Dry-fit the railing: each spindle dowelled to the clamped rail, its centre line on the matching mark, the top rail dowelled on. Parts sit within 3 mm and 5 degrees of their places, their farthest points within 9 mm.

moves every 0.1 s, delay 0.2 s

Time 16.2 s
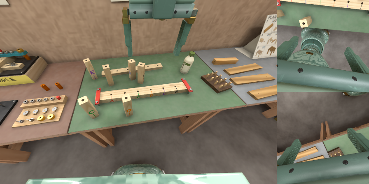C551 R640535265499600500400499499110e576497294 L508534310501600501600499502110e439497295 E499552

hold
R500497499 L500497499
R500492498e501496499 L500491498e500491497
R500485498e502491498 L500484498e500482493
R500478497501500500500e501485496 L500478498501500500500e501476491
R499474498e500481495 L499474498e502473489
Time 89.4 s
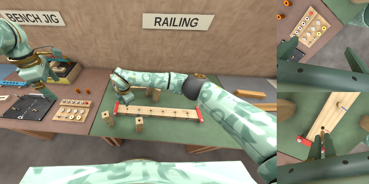C551 R480627327500600500564500423009e549565306 L408580320500600500542500409110e366545264 E499552

R500506500
R500513500
R500515500
R500515500
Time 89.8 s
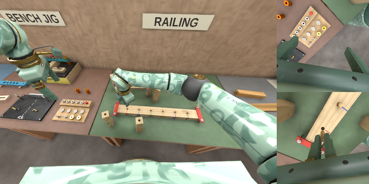C551 R480630327500600499564500423009e548566305 L408580320500600500542500409110e366545264 E499552

R501513500
R501512499
R501511499
R501513500
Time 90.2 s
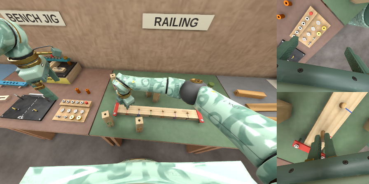C551 R480635327500600499564500423009e547569304 L408580320500600500542500409110e366545264 E499552

R501515500
R501516500
R501516500
R501514500
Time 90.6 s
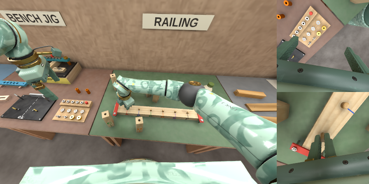C551 R480640327500600500564500423009e547571303 L408580320500600500542500409110e366545264 E499552

R502511500
hold
hold
hold
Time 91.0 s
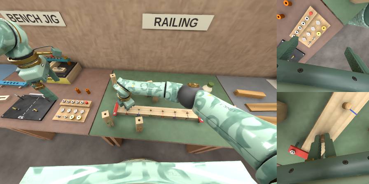C551 R480641328500600500564500423009e546572303 L408580320500600500542500409110e366545264 E499552

R502504500
R502501500500500500511
R501500500
hold
R500498499
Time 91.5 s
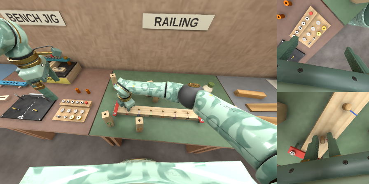C551 R480641327500600500564500423020e547572302 L408580320500600500542499409110e366544263 E499552

R500497499
R500491500
R500481500500500500505
R501467498500502500500
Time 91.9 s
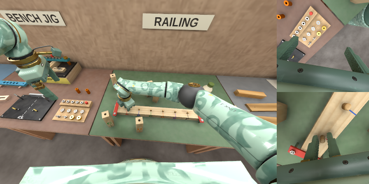C551 R480640327500600500564500423020e547571303 L408580320500600500542500409110e366545263 E499552

R503457495500505500515
R509454489500510499500
R513456481500515499512
R517462474499517500500
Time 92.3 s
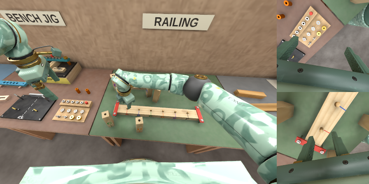C551 R482623325500600500558501419041e552563307 L408580320500600500542500409110e366545264 E499552

R519469471499518500507
R520474469499518500500
R521477466499518499500
R523484463499517499500
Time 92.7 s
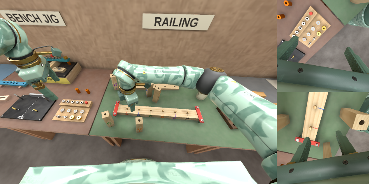C551 R489608313499600500535501406060e561559308 L408580320500600500542499409110e366545264 E499552

R524492463500515500500
R518503472499510500500
R511509483499505499500
R505507492499502499500
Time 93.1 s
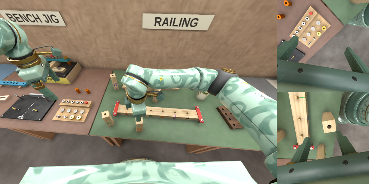C551 R498605299499600501515501401060e569561307 L408580320500600500542500409110e366545264 E499552

R501502497
hold
hold
R501509500500500500497
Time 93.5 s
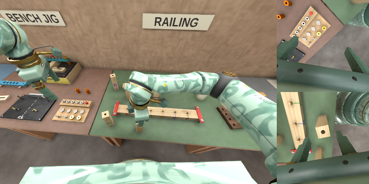C551 R499607297500600500513500401060e570562306 L408580320500600500542500409110e366545264 E499552

R501520500500500500493
R500533500
R500542500
R500541499e502516492
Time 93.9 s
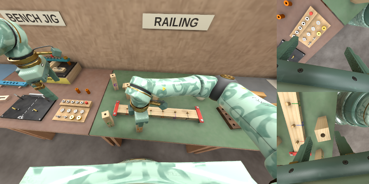C551 R499615297500600500513500401053e571567305 L408580320500600500542500409110e366545264 E499552

R500533499
R500523500
R500515499
R500507499
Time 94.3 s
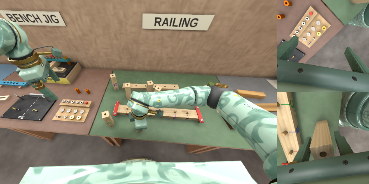C551 R500630297500600500513500401053e571574301 L408581320500600500542500409110e366545264 E499552

hold
hold
R500499500500500500460
R500499500500500500460
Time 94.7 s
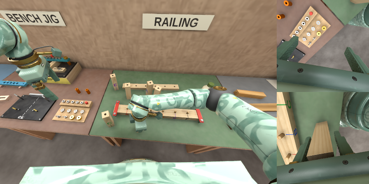C551 R499632297500600500513500401053e571575301 L408581320500600500542500409110e366545264 E499552

R500499500500500500461
hold
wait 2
R501492500
R502483501
